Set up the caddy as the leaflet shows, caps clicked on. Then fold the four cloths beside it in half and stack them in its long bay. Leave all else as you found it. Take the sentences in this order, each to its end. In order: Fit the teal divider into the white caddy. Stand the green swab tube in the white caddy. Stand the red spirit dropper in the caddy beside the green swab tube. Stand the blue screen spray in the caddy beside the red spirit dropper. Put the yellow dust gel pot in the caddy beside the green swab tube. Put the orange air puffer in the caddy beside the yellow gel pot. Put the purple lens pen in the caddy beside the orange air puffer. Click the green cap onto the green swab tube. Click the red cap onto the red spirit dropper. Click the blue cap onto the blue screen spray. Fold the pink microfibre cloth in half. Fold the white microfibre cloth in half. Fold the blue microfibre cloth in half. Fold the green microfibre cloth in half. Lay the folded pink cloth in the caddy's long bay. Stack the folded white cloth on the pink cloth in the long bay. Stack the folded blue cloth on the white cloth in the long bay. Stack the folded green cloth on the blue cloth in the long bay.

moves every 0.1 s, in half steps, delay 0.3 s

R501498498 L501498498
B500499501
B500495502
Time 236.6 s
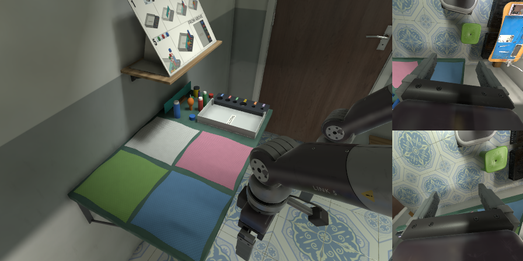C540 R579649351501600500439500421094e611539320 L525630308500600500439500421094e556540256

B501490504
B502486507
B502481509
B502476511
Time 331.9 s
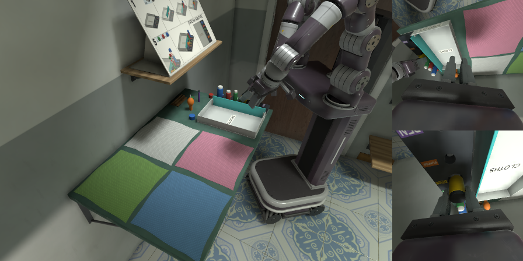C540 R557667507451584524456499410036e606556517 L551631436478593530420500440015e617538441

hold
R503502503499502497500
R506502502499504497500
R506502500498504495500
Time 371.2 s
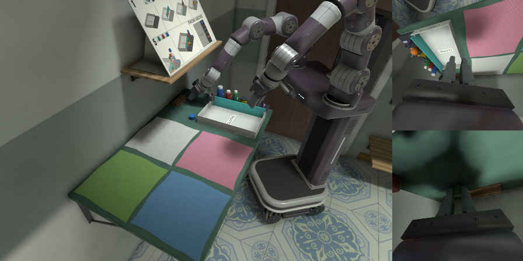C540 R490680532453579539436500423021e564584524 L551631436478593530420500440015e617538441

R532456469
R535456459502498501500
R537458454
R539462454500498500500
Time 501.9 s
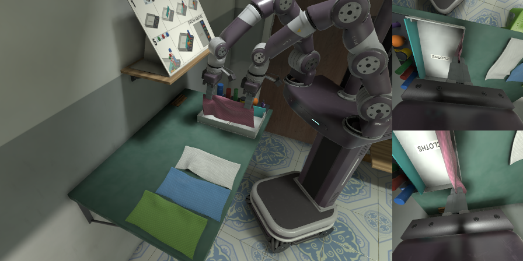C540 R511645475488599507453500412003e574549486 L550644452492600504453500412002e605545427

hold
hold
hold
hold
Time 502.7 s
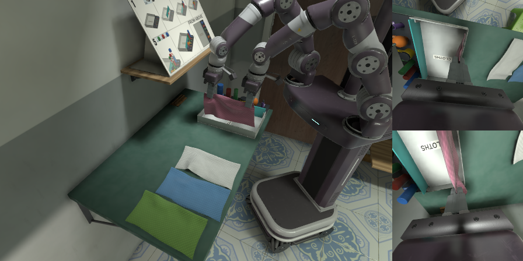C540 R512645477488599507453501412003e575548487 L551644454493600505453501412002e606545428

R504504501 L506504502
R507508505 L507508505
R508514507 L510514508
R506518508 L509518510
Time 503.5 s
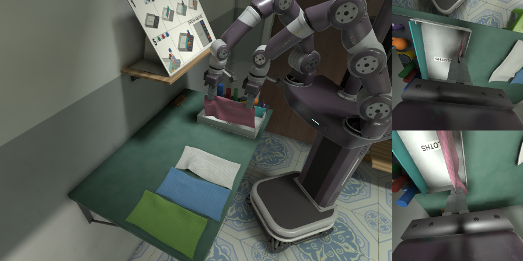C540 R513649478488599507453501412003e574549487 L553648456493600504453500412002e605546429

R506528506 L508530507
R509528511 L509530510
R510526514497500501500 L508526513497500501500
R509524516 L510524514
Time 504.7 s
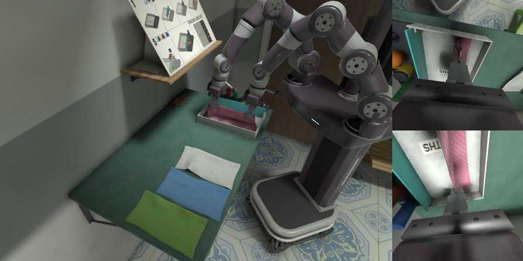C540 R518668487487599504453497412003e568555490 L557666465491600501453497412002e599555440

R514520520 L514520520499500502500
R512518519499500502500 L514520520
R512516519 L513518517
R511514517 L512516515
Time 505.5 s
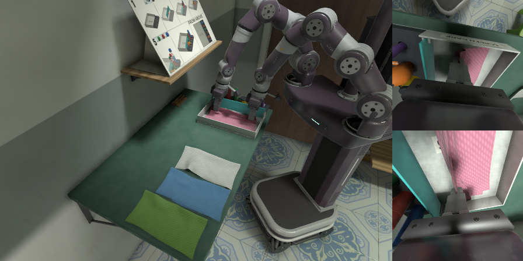C540 R523677496486599502453495412003e565559496 L562676474490599499453495412002e599562449

hold
hold
hold
hold
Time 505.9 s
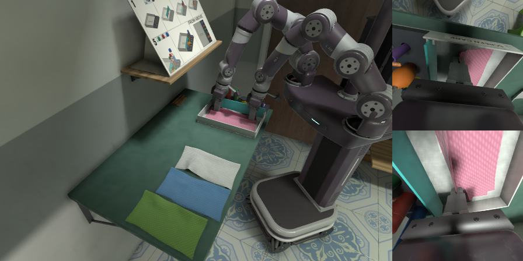C540 R523678497486599502453495412003e564559496 L563676475490599500453495412002e599562449

L503500499
R503498499500500500534 L503500499500500500533
hold
hold
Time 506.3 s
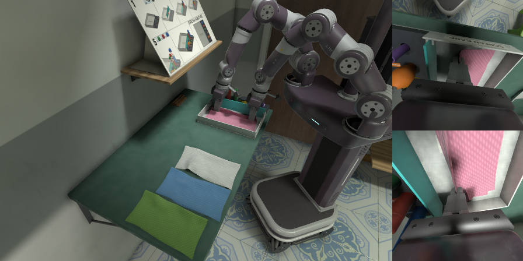C540 R523678497486599503453495412003e564559496 L563677474490599500453495412002e599562449

hold
R503496499
R502494501 L502494501
R504490501 L504490501
R504486501 L503488503
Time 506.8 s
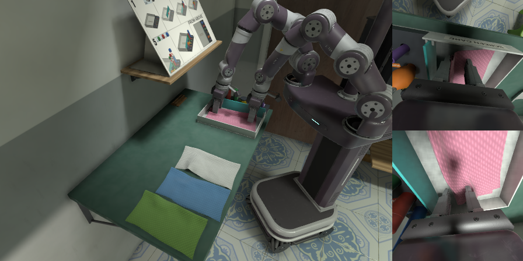C540 R523678497486599502453495412037e564559496 L563677474490599500453495412035e599562450

R503484503 L503484503
R504480501 L504480501
R504476499 L503476499
R503470497 L501472498
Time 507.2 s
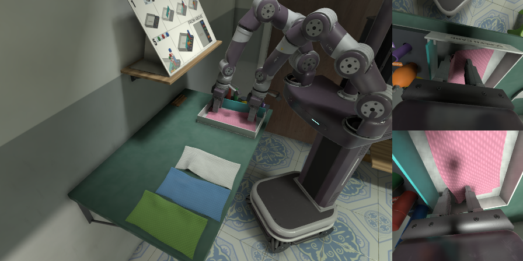C540 R523677497486599502453495412037e565558497 L563676475490599500453495412035e599561449

R499468496 L499468496
R496466492 L499466491
R496466488 L496466488
R496472486 L494472487
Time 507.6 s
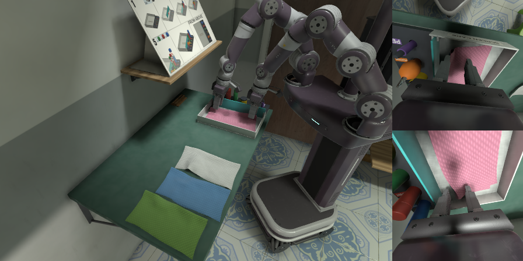C540 R524672497486599502453495412037e568555497 L563671475490599500453495412035e601558448

R496478486 L496480488
R497486490 L499488491
L501494496
hold
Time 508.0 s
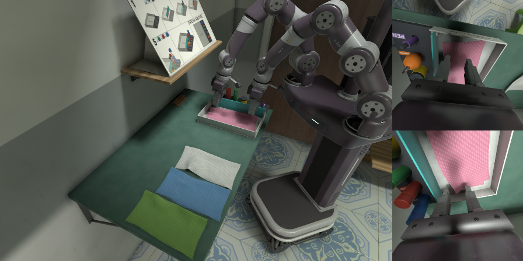C540 R523665495486599503453496412037e571552496 L562664473490599500453495412035e603555444

hold
R499504496 L500498494
R498512489502500501500 L499498489
R494520481503500499500 L498500482
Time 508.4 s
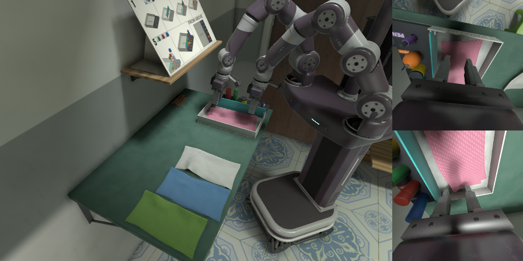C540 R522664494486599503453496412037e572551496 L562663472490599500453495412035e603554444

R490526475503500497500 L495500477
R489532471505500498500 L494498475
R490536469504500499500 L494498475501500498500
R491534476 L496498475
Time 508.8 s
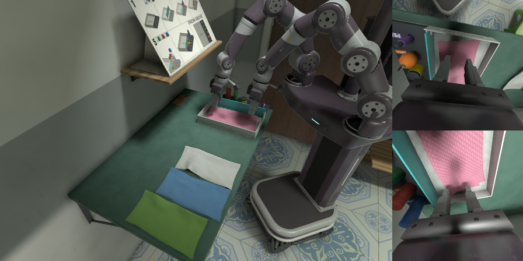C540 R520668491487599504453498412037e568554493 L561663469490599500453495412035e603553442

R493528483502500501500 L496498475502500501500
R498520489 L496498482
R499516489500500500500 L498500487
R502508494 L501500492
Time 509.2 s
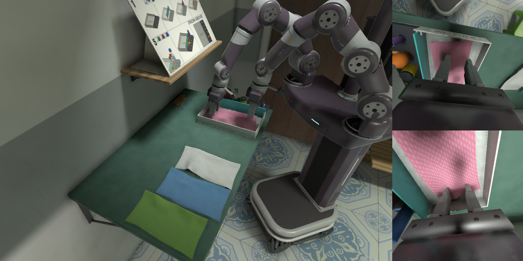C540 R518675486488599506452500412037e564559489 L559663464491600500453496412035e602553440

R503502499
hold
hold
hold
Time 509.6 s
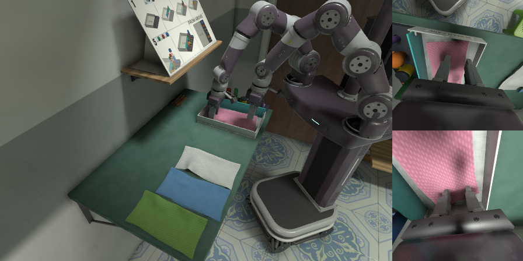C540 R518678485488599507453500412037e562562488 L559663462490600501453496412035e601552438

R501502498
R501506498
R503508499
R503506499
R503504499
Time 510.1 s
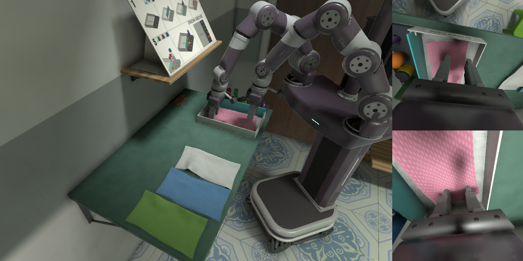C540 R518679485488599507453500412037e562563488 L559663462490600501453496412035e601552438

hold
R502502501
hold
R503500499
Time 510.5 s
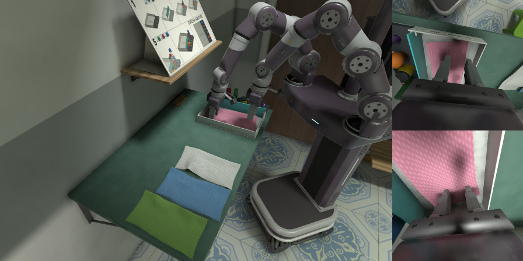C540 R518680485488599506453500412037e561564488 L559663462490600501453496412035e601552438

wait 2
R504500501
R504500506
R505500510500500500497
R504500514500500500509
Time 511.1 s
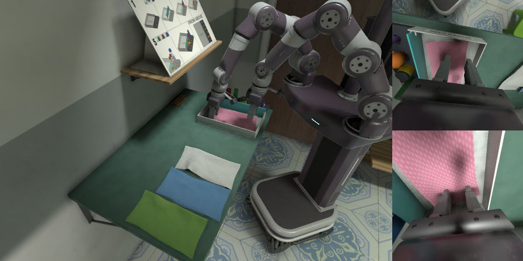C540 R518680485488599506453500412037e561563488 L559663462490600501453496412035e601552438

R505500517
R505500517
R506500515
R504500512
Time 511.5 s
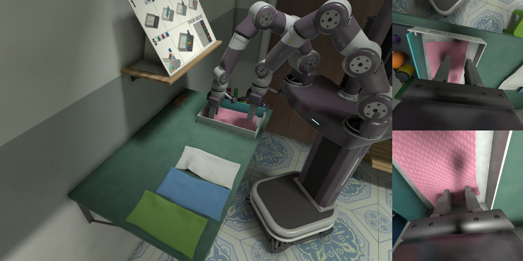C540 R518680487488599506453500412036e561563489 L559663462490600501453496412035e601552438

R504500508
hold
hold
hold
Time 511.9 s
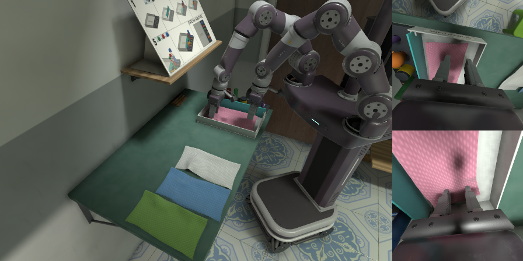C540 R518680490488599506453499412036e561563491 L559663462490600501453496412035e601552438

R504490499502500501493 L499496496500500500494
R504480499 L498496489
R504468495 L496496480
R503462491 L497496473
R500454481 L493498470
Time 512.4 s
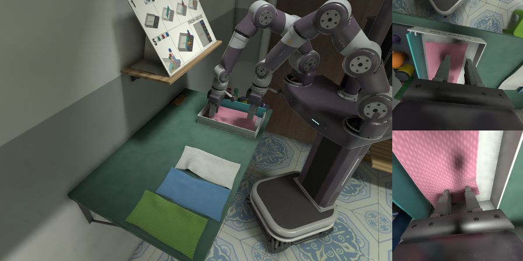C540 R519679490487599507453500412029e562561491 L558663461490600501453496412029e601552437

R498450470 L492500468
R494458462 L490500463
R491468459 L489502458
R489484454498500499500 L488502460
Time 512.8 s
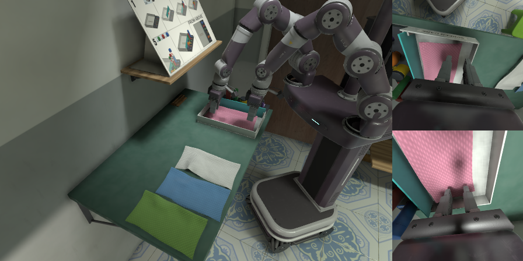C540 R518670488487599507453500412029e567556490 L557663456490600501453496412029e600551434

R486494449 L488502462
R482498447497500501500 L489502464
R483500445 L489502464
R483500445497500501500 L488502466
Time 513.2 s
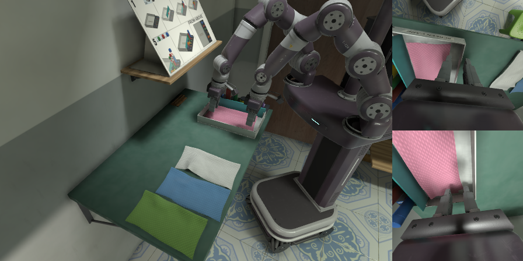C540 R516665480487599507452500412029e568555486 L554663449491600501453496412029e599551431

R483502445 L488502466
R485502450497500501500 L490500467
R486500455 L491500471
R489500464497498501500 L495500477
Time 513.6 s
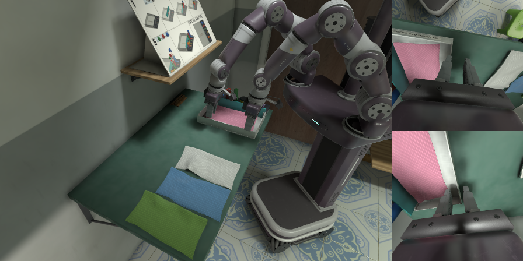C540 R512665468487599506452499412029e566558481 L552664441491600501453496412029e597551427

R492500474 L497500484
R496498486 L499500491
R501498496
L503498499
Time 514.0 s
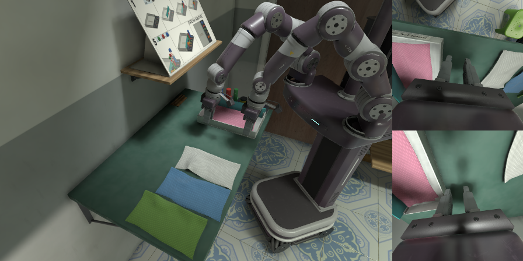C540 R509666459487599505453498412029e564562476 L550664435491600501453496412029e595552423

hold
B501501500
B506506500
R501498498 B517516500
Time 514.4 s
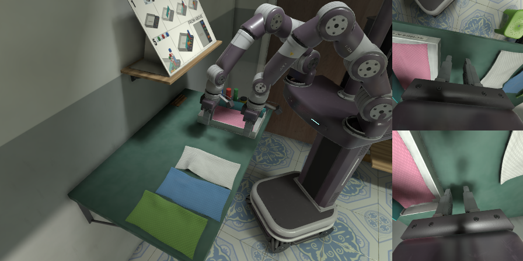C540 R508666457486599504453497412029e564562475 L549665434490600500453496412029e595552423

B528526499
B537534499
B540537499
B540537499
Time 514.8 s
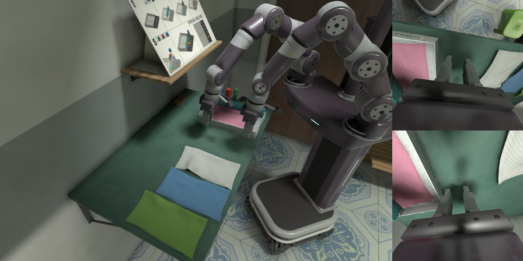C540 R507666455486599503453496412029e562562471 L548664431490600500453495412029e593552419

B534532499
B526524499
B515513500
hold
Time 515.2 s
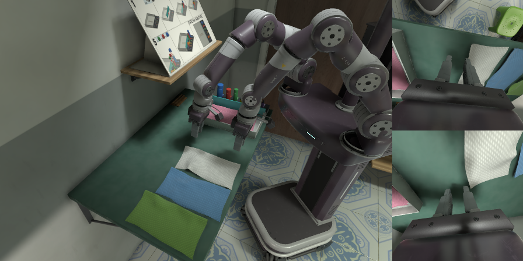C540 R493667432487599504453497412029e548562448 L534665409491600501452496412029e579552396

hold
hold
hold
hold
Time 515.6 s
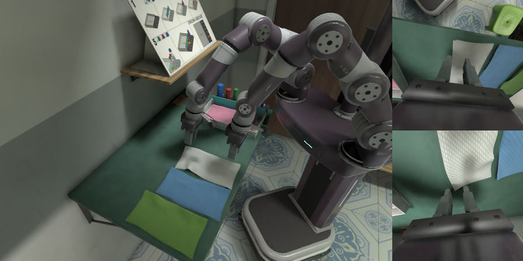C540 R489666426487599505453498412029e545562444 L530665402491600501452496412029e576552392

hold
L502498501
hold
hold
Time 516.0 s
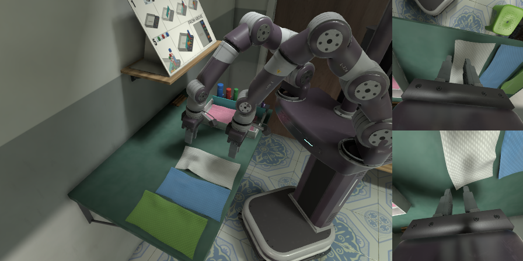C540 R489666427486599504453497412029e545562444 L530665403490600501452496412029e576552392

hold
R502506501 L503506499
R504514501 L503514499
R506524502 L502524501
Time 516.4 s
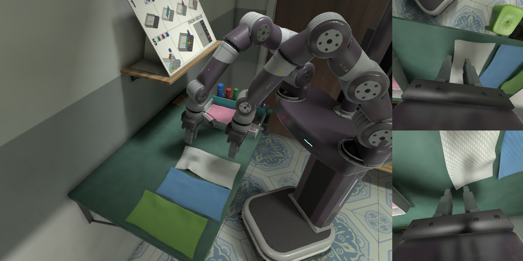C540 R490666427486599504453497412029e545562444 L530665403490600500452496412029e576552392

R506530502 L502532501
R506534502 L503536499
R506534502499500502500 L503536499499500502500
R506526502 L502528501
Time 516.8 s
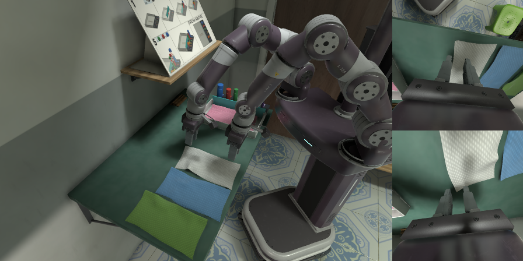C540 R490670427487599504453497412029e544565444 L530669403491600500452496412029e573555393

R504516501 L504518501
R504506501 L502508501
hold
R502498501
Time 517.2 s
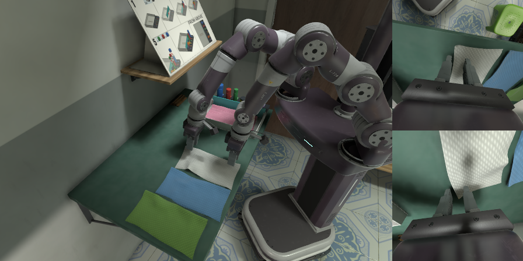C540 R491677427486599504453497412029e542568443 L530675403490600500452495412029e570558394

L503498499
R503500499
R503506499 L503504499
R503512499 L501512498
R500516500 L501516498
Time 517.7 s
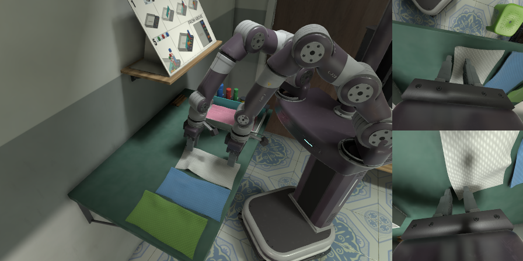C540 R491678428486599504453497412029e542568443 L530677403490599500452495412029e570559394

R500516500 L501516498
R501512498 L503514499
R503508499 L503510499
R502506501 L502506501
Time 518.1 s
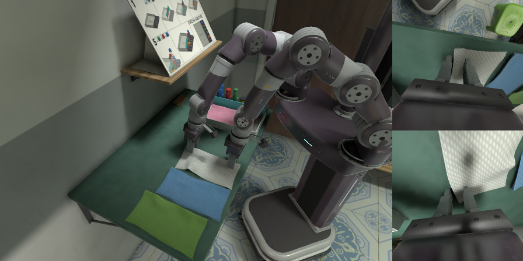C540 R491681428486599504453497412029e541570443 L530679403490599500452495412029e568561394

R502506501
R502504501 L503504499
hold
L502502501
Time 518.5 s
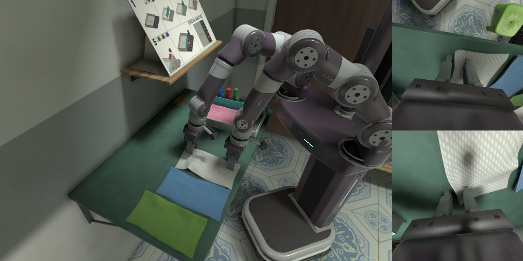C540 R491682427486599503453496412029e540571442 L530681403490599500452495412030e567562395

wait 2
R501502498 L501502498
R500502494500500500500 L498502493500500500500
R499502491 L497502490
R497502490 L497502490
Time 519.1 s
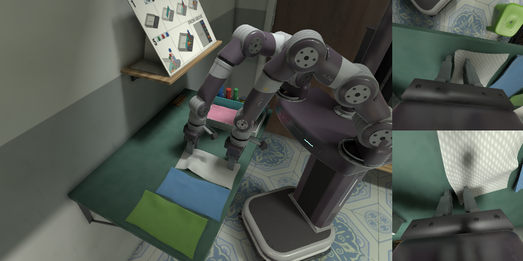C540 R491682427486599503453496412029e540571442 L530681403490599500452495412029e567563395

R497502490 L497502490
hold
hold
hold
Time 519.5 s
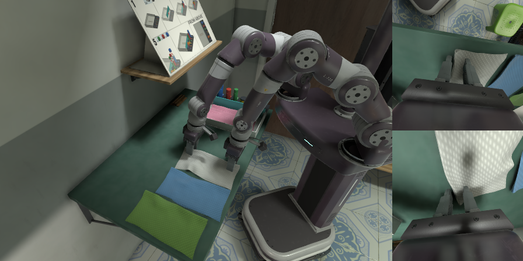C540 R490682426486599503453496412028e540572442 L529681401490599500452495412029e566563394

R501502498500500500492 L501502498500500500492
hold
R502502501500500500492
L503502499500500500492
R502502501500500500494
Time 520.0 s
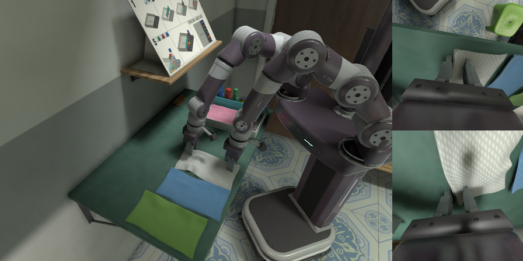C540 R490682425486599503453496412021e540572441 L529681401490599500452495412029e566563394

L503502499500500500494
R503500499500500500497
L501502498500500500496
R501502498
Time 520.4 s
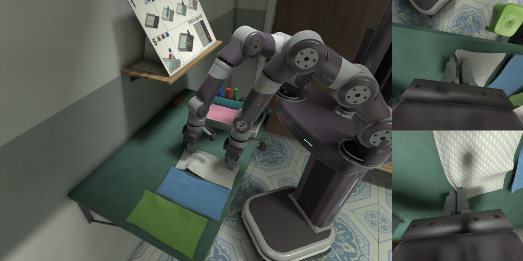C540 R490682426486599503453496412007e540572442 L529681401490599499452495412014e566563394

hold
R501502498502500501497
L501504496500500500497
L501502496
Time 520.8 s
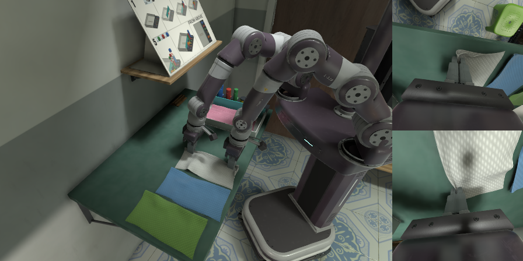C540 R490682426486599503453496412003e540572442 L529681402490600499452495412006e567562394

hold
L501504496
R503500499
L501502496
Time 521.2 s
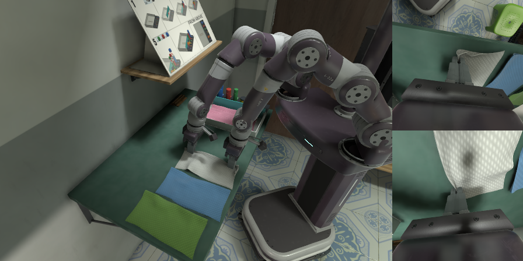C540 R490682426486599503453496412002e540572441 L529680402490600499452495412004e567562394

R501502498
hold
L503504497
hold
L501504496
hold
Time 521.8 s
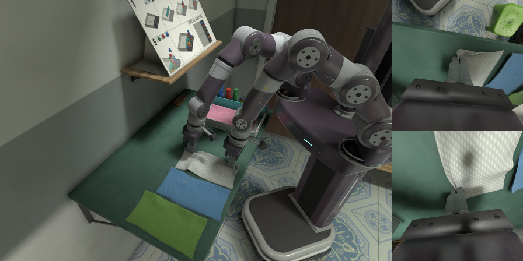C540 R490682426486599503453496412002e540572441 L529680401490600499452495412004e567562394

hold
R501490496 L501494496502500501500
R502480494500502500500 L499484496
R502470494501502498500 L499476497503500499500
R502464494 L498468499503498499492
R499454496 L498456499503498499500
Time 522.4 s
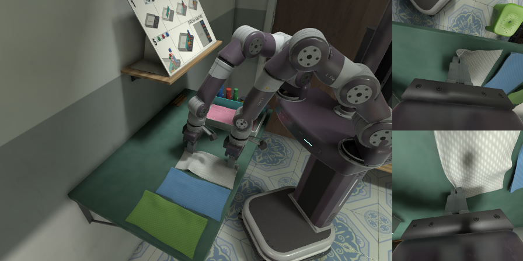C540 R490681425486599503453496412002e540572441 L529679401490599500452495412002e568561393

R499446496503500499500 L498446499503500499500
R499442496 L496440499
R497438497503500499500 L496440499503500499500
R498442499503500497500 L497444501503500499500
